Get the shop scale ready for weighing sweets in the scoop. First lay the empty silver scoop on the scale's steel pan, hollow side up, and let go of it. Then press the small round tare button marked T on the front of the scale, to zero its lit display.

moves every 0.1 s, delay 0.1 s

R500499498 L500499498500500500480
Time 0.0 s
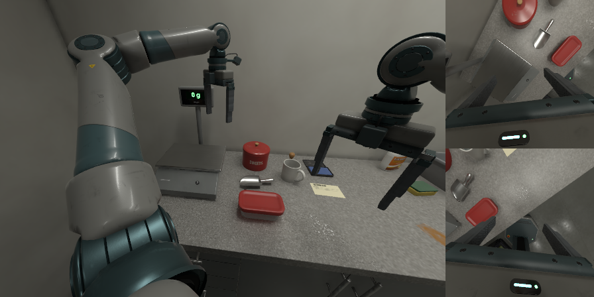C530 R578567319500600500561500421128e618510244 L498550402500600500561500421128e427499357

L502501497500501500500
L506506496500502500500
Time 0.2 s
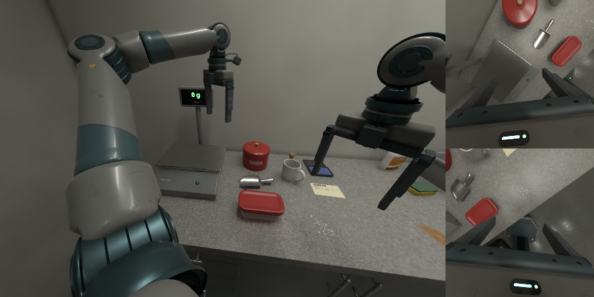C530 R578567319500600500561500421128e618510244 L498550402500600500561500421108e427499357

L514514494500505500500
L523524491500508500500
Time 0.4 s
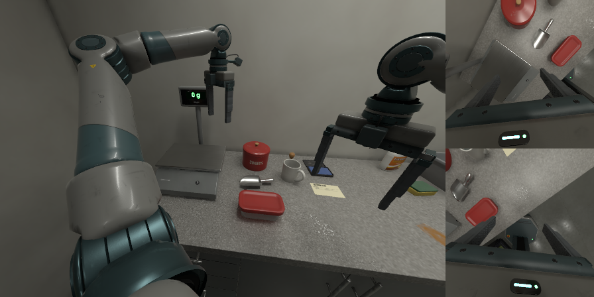C530 R578567319500600499561500421128e618510244 L499551402500600500560500420108e427499358

L531534489500511500500
L537541487500513500500
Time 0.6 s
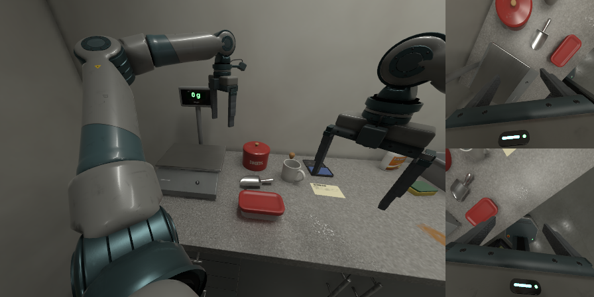C530 R578567319500600499561500421128e618510244 L503556401500600500556500417108e429500359

L540544486500514500500
L541545485500514499500
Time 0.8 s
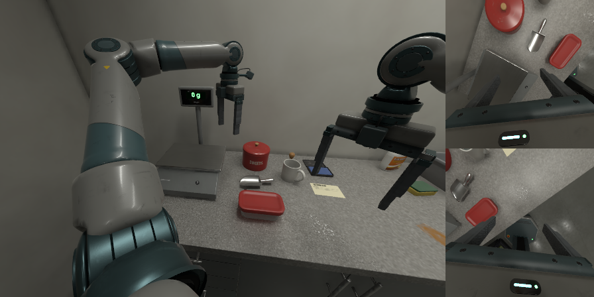C530 R578567319500600499561500421128e618510244 L510563399499600500549500413108e432500361

L541545485500514499500
L541545485500514499500
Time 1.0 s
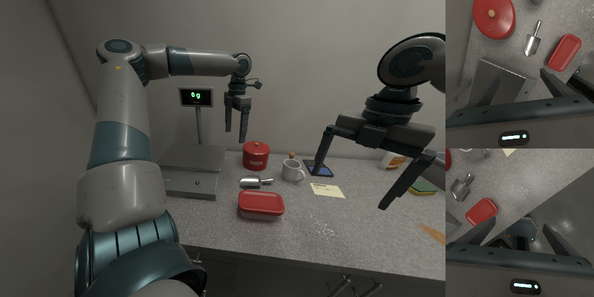C530 R578567319500600499561500421128e618510244 L517571396499600500542500409108e437501363

L540546486500514499500
L539547486500514499500
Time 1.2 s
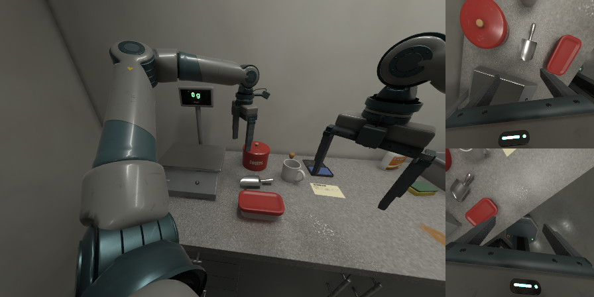C530 R578567319500600499561499421128e618510244 L524579394499600500534500406108e443501366

L537549487500514499500
L534551488501515499500
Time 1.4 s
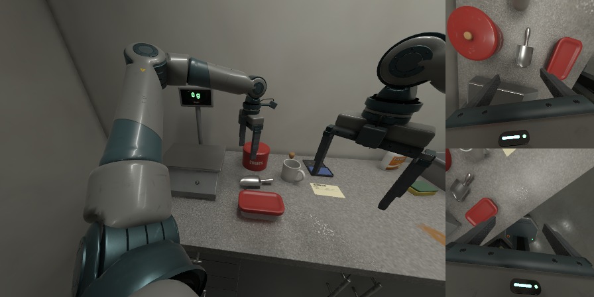C530 R578567319500600499561500421128e617510244 L531588392499600499526500403108e449502368

L529552490501514498500
L522550491500513498500
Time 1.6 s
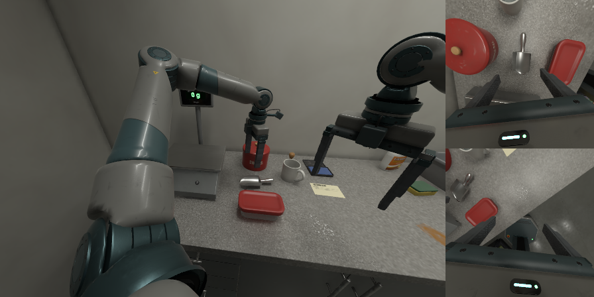C530 R578567319500600499561500421128e617510244 L536597390499600500517500401108e456504370

L514542494500510499500
L507530496500508499500
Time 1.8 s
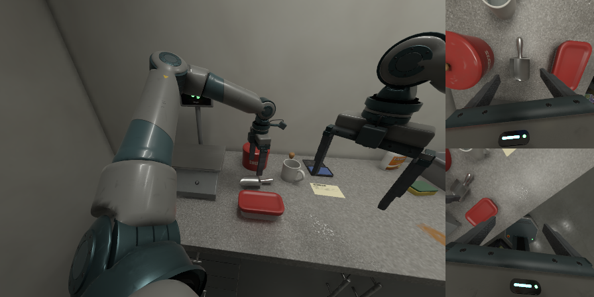C530 R577567319500600499561500421128e617510244 L540606389499600500510500400108e461507372

L503517498
L501507498
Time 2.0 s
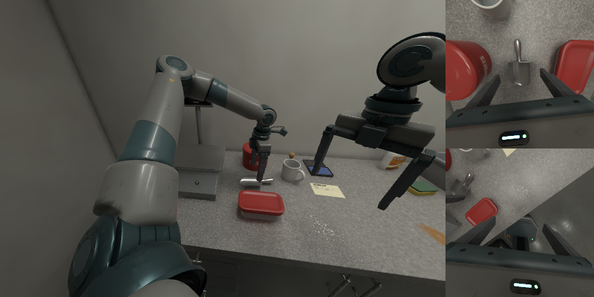C530 R577567319500600499561500421128e617510244 L541611388499600500505500400108e464509374

hold
hold
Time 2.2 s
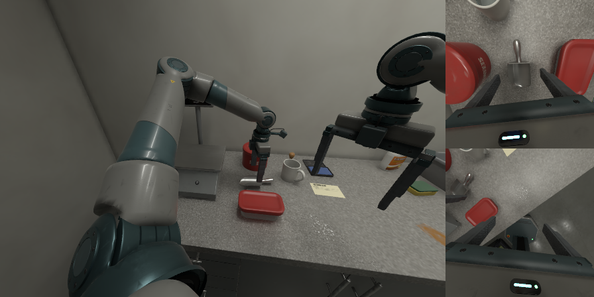C530 R577567319500600499561500421128e617510244 L541613388500600500504500400108e465510374

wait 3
L499498498
L499497497
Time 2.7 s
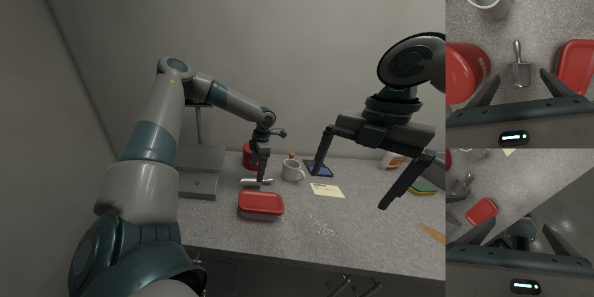C530 R577567319500600499561500421128e617510244 L542613389500600500504500400108e465510374

hold
L500498498
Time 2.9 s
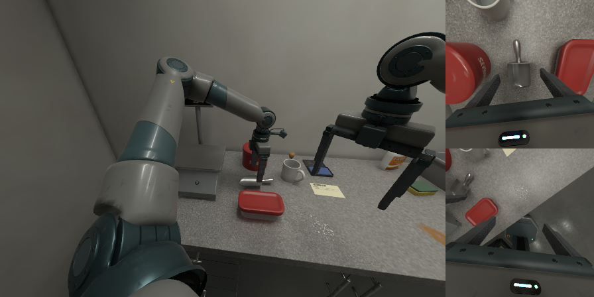C530 R577567319500600499561500421128e617510244 L541612388500600500504500400108e464510374

hold
hold
L500504499500501500500
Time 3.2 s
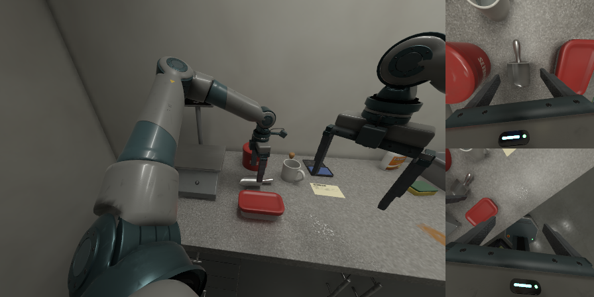C530 R577567319500600499561500421128e617510244 L541612388500600500504500400108e464510374

L501510500
L502521501500503500500
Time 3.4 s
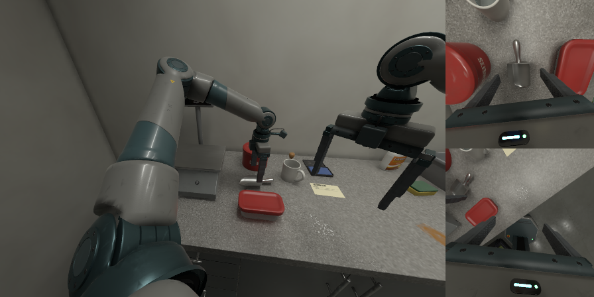C530 R577567319500600499561500421128e617510244 L542613388500600500504500400108e465510374

L502530502500503500500
L502532501501503500500
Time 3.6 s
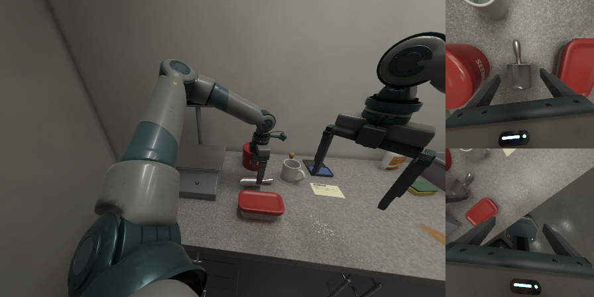C530 R577567319500600500561500421128e617510244 L542617389500600500502500400108e466512375

L501529500
L500521498
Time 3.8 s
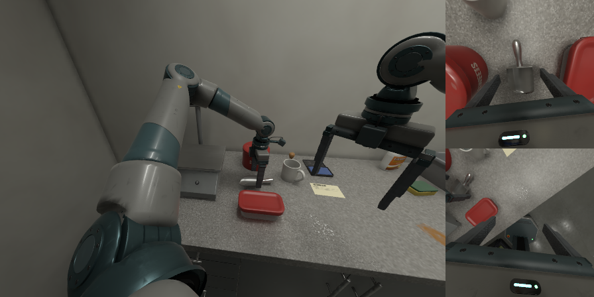C530 R577567319500600499561500421128e617510244 L542623389499600500501500400108e468514376

L499515498
L499508498
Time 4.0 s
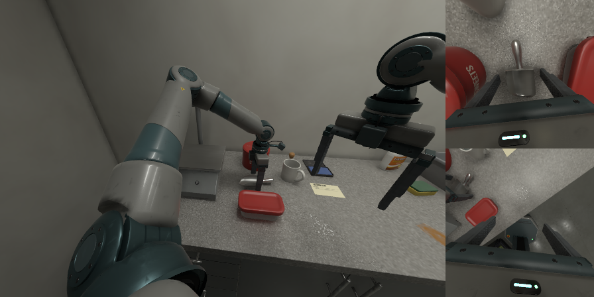C530 R577567319500600499561500421128e617510244 L542627389499600500500500400108e469516377

hold
hold
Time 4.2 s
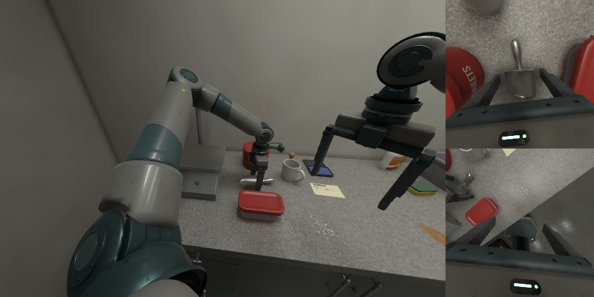C530 R577567319500600499561500421128e617510244 L542629389500600500500500400108e470517377

L500499499500500500460
L500499499500500500460
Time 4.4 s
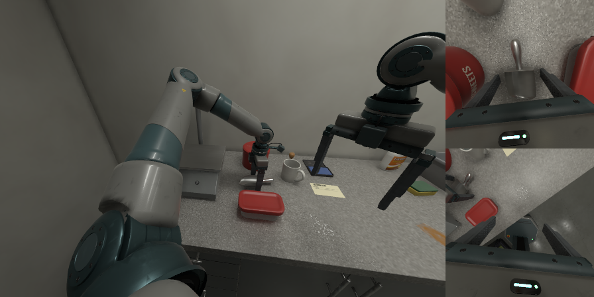C530 R577567319500600499561500421128e617510244 L542629389500600500500500400107e470517377

L499499499500500500460
L499498499500500500490
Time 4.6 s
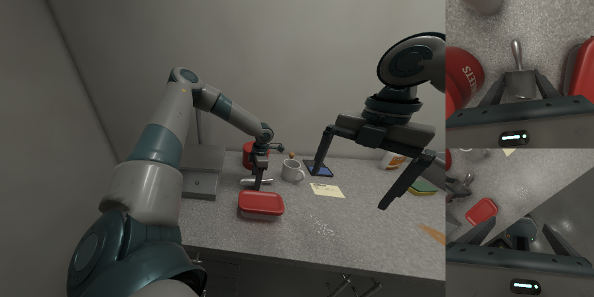C530 R577567319500600499561500421128e617510244 L542629389500600500500500400072e470517377

L499498499500500500490
L500498499500500500490
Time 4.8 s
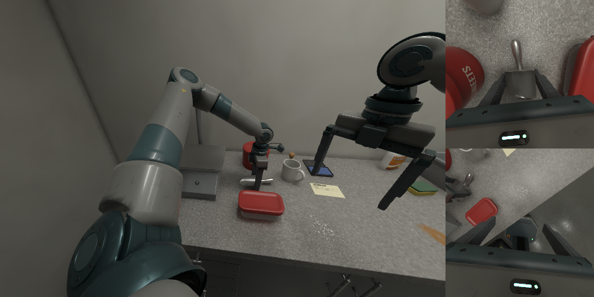C530 R577567319500600499561500421128e617510244 L542629389500600500500500400072e470517377

hold
hold
hold
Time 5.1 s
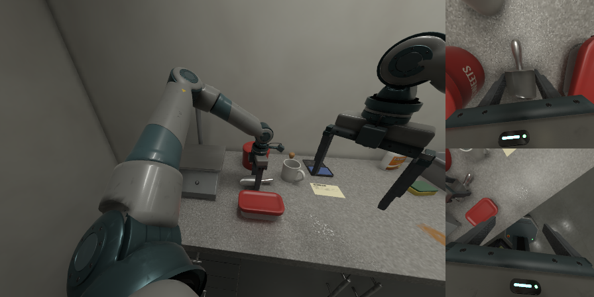C530 R577567319500600499561500421128e617510244 L542629389500600500500500400072e470517377

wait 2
L500494498
L500487498
L500474498
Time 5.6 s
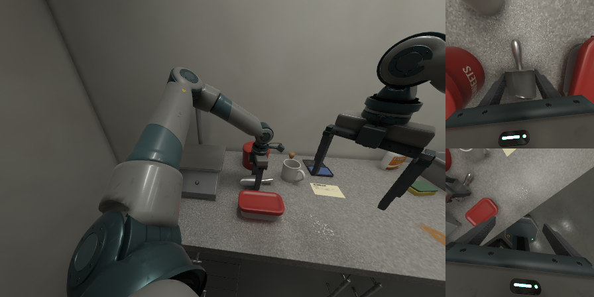C530 R577567319500600499561500421128e617510244 L542628389500600500500500400072e470517377

L499463498
L499451499
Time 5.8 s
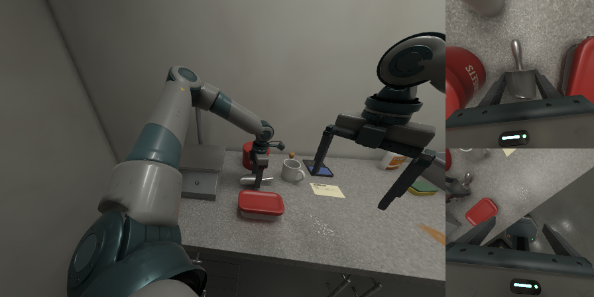C530 R577567319500600499561500421128e617510244 L542625389500600500500500400072e469516377

L499444499
L497440500
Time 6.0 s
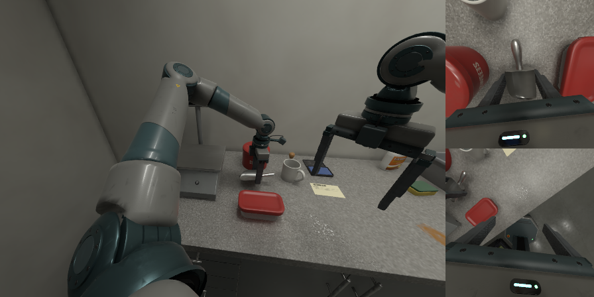C530 R577567319500600499561500421128e617510244 L542618389500600500500500400072e466513375

L492441500
L483449503
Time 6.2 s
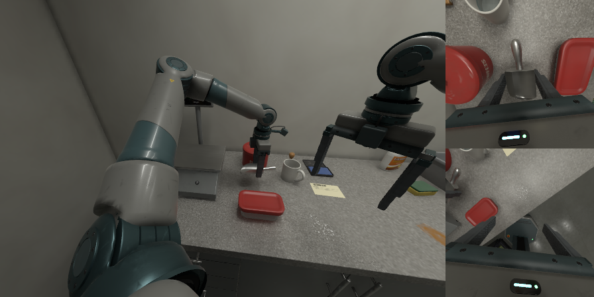C530 R577567319500600499561500421128e617510244 L542608389500600500500500400072e464509373

L476460505
L476474505
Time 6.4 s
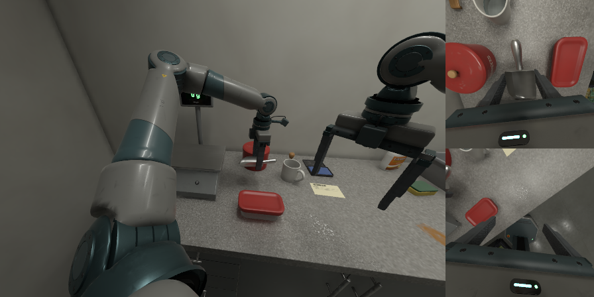C530 R577567319500600499561500421128e617510244 L540598390500600500500500400072e460506372

L481486504
L490494502
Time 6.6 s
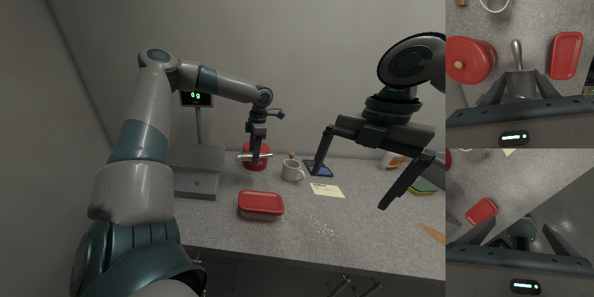C530 R577567319500600500561500421128e617510244 L535593391500600500500500400072e455505371

L496497500
hold
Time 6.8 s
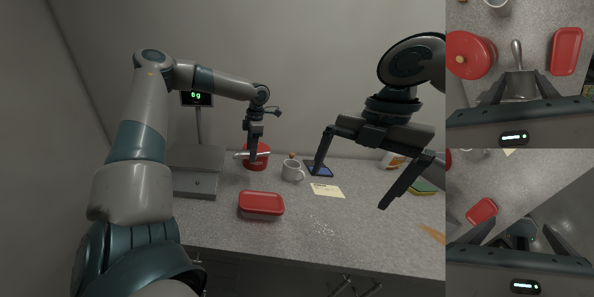C530 R578567319500600499561500421128e618510244 L533592392500600500500500400072e453505370

hold
hold
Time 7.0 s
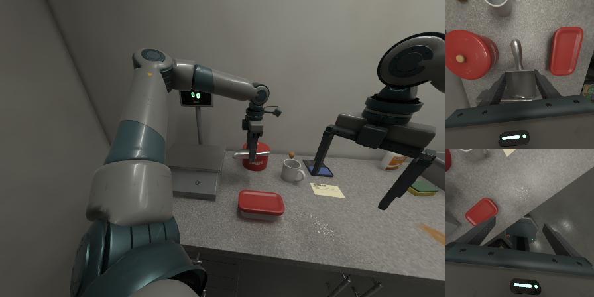C530 R578567319500600499561500421128e617510244 L533591392500600500500500400072e452505370

L493498500
L485498502
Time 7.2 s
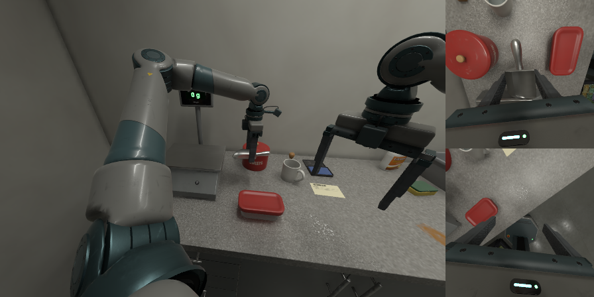C530 R578567319500600499561500421128e617510244 L533591392500600500500500400072e452505370

L471498506
L458498510
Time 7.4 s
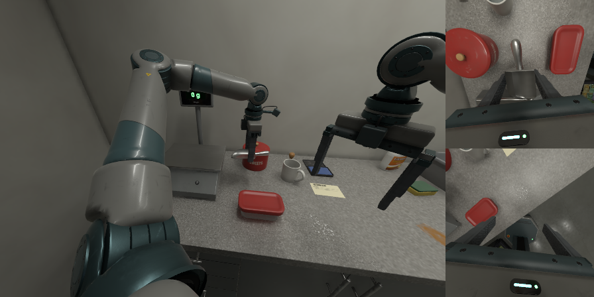C530 R577567319500600499561500421128e617510244 L531591393500600500500500400072e450506370

L446499514
L439499516
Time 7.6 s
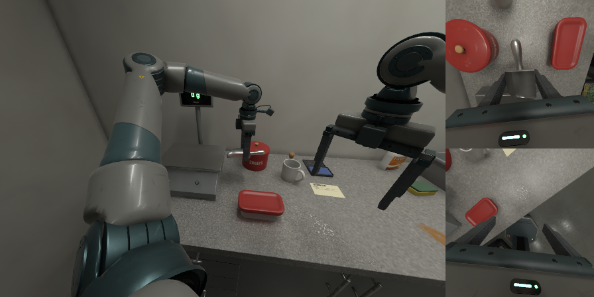C530 R577567319500600499561500421128e617510244 L524591394500600500500500400072e444508370

L436499516e445540496
L435498516
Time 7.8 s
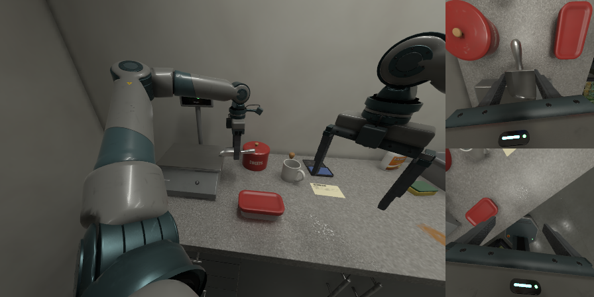C530 R577567319500600499561500421128e617510244 L514591397501600500500500400072e434513369

L435498516
L436498517
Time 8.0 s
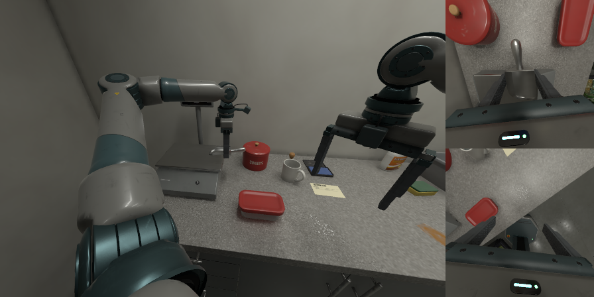C530 R578567319500600500561500421128e618510244 L503591400501600500500500400072e424522368

L438500516
L442502515
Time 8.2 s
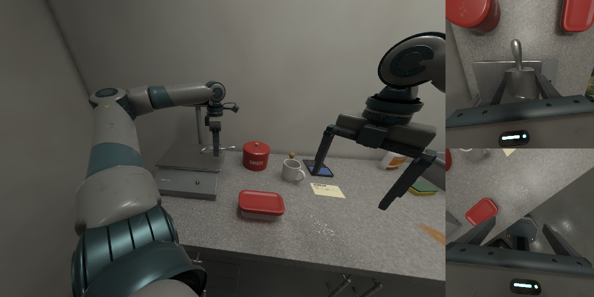C530 R578567319500600500561500421128e618510244 L492591403501600500500500400072e415532367

Re499501502 L454505511e491577502
L469507506e496549499
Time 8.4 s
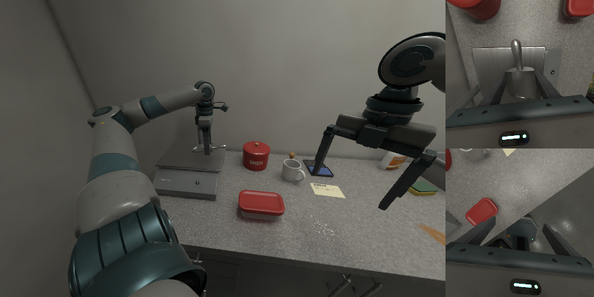C530 R578567319500600500561500421128e618510244 L482591407501600500500500400072e410548367

L478508503e496518497
L484506501e493508495
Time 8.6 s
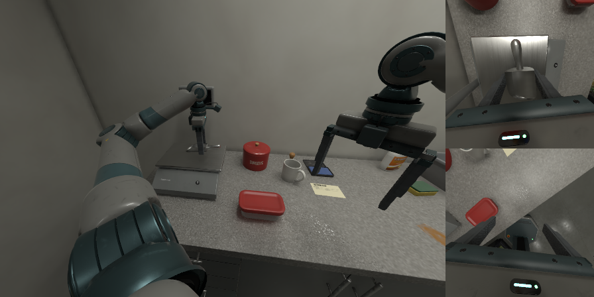C530 R578567319500600499561500421128e618510244 L476593408502600500500500400072e410560367

L485506501e493508495
L486507502e495507496
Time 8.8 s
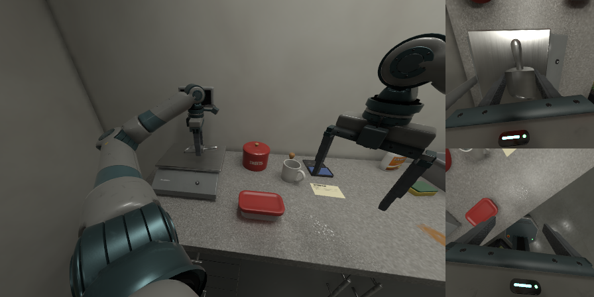C530 R578567319500600499561500421128e618510244 L473595409500600500500500400072e409562366

L487509502e495507496
L490512502e494508495
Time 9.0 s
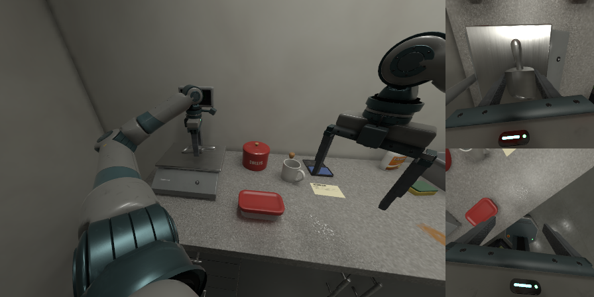C530 R578567319500600500561500421128e618510244 L471596409500600500500500400072e407564365

L494514500e496510496
L498513499e497507497
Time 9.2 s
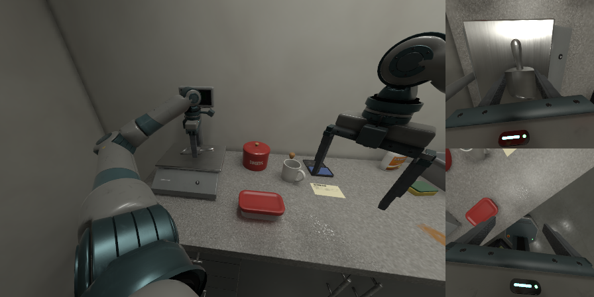C530 R578567319500600499561500421128e618510244 L469598410500600500500500400072e407566364

R500499498 L500510498
hold
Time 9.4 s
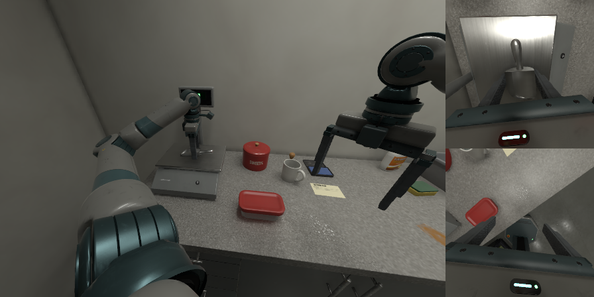C530 R578567319500600499561500421128e618510244 L468601410500600500500500400072e406568364

hold
hold
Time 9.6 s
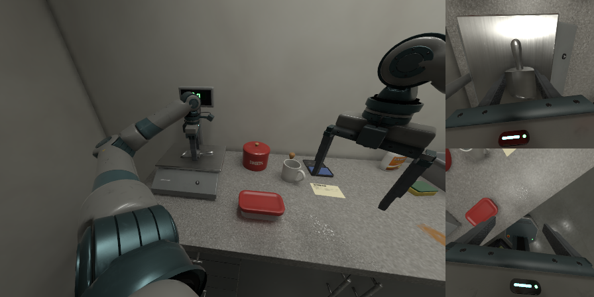C530 R578567319500600499561500421128e618510244 L468603410500600500500500400072e406568363

L499499498500500500532
hold
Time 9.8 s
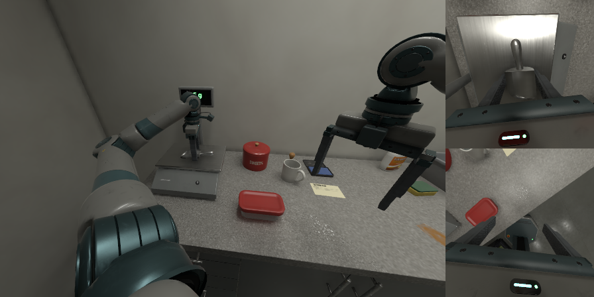C530 R578567319500600499561500421128e618510244 L468603410500600500500500400072e406568363

hold
hold
